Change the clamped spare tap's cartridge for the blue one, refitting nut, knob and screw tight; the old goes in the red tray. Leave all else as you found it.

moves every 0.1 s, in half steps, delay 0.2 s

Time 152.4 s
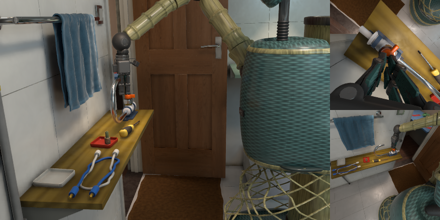C516 R451579632500600499508499400008e545461678

R508500512501612498500
R512500511502612499500e510460404
R513500509502612499500
R514500506501612498500
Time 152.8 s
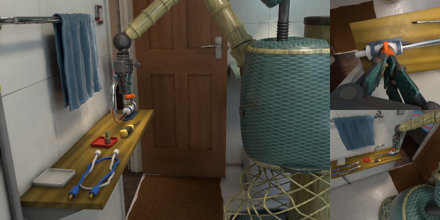C516 R452580635500600499429499430008e548452659

R516500504501612498500
R516500499502612499500e505484388
R516500497502610499500
R515498494499612498500
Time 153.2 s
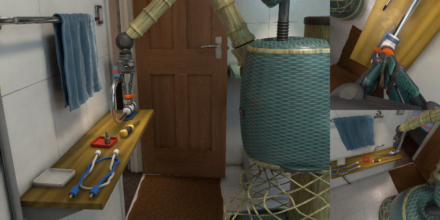C516 R455580636499600500400500509008e549446636

R512498490499612498500e497504382
R511498488501610498500e493510383
R509498487499608498500e492518386
R505498488500590500500e494520406
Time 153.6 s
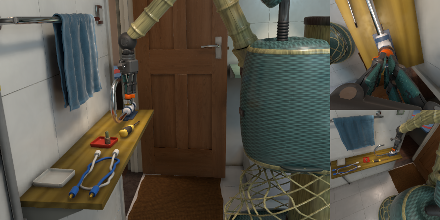C516 R457580634500600500441500581008e549447611

R502498491500564500500e493518433
R501498496500536500500e496510464
hold
hold
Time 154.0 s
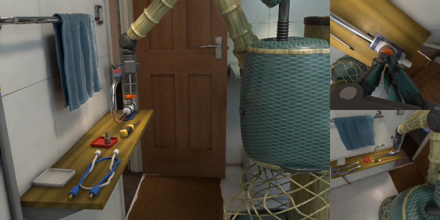C516 R458580632500600500489500599008e548450595

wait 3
R500496500
hold
hold
R498496501500500500510
R498496501500500500508
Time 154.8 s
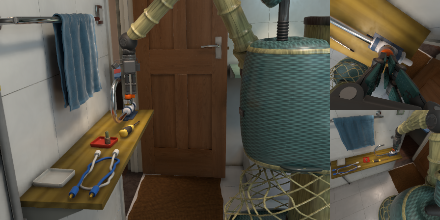C516 R458580632500600500489500599008e548450596

hold
hold
R500498500502490499500
R501494502502468499500
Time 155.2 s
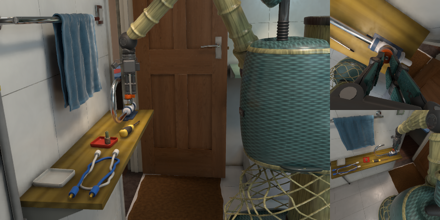C516 R458580633500600500489500599016e548450596

R498492507500440500500
R495494512499410498500
R493496512499394498500e508480614
R490498509500388500500e506486621
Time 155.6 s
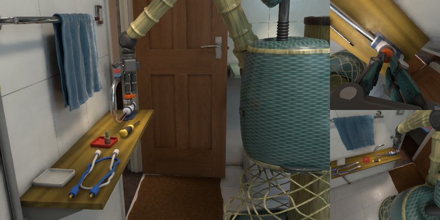C516 R457579634500600500457500590016e549447607

R490500507500388500500e502496616
R488502503500388500500e499504613
R486502502500390500500e496510609
R485500498500388500500e494516608
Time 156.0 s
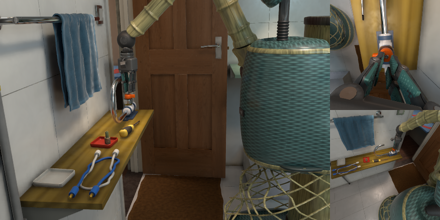C516 R456578636500600500407500536016e550445627

R488500495500388500500e493522606
R490502493500390500500e492528600
R489500491500388500500e489534597
R492500488500388500500e487538593
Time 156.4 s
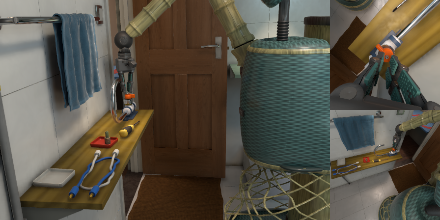C516 R452578635500600500417500444016e548450656

R494500487500388500500e488542589
R498502486500390500500e487544585
R502502485500390500500e488548581
R504500484500388500500e489548576
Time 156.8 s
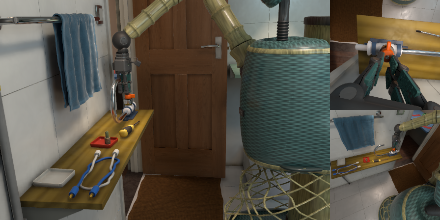C516 R451578633500600500489500401016e546459676

R506500486500388500500e488552572
R509500489500388500500e490550567
R512502490500388500500e491552563
R512500492500388500500e492552559
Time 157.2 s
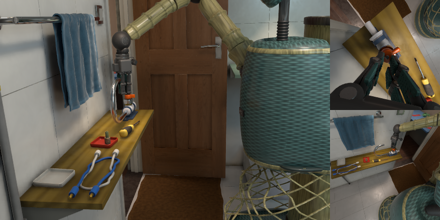C516 R452578630500600500568500427016e543470692

R515502496500388500500e493552556
R514500498500388500500e496550551
R513502502500388500500e495552547
R514502504500392500500e496550545
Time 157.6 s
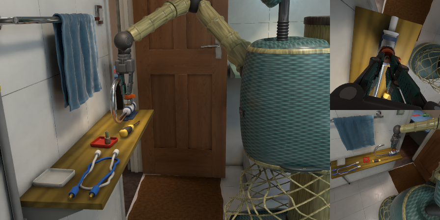C516 R455578629500600500600500505016e542482704

R512502507500394500500e497548540
R510502507500392500500e498546536
R507502508500398500500e499542532
R505502509502420499500e498532523
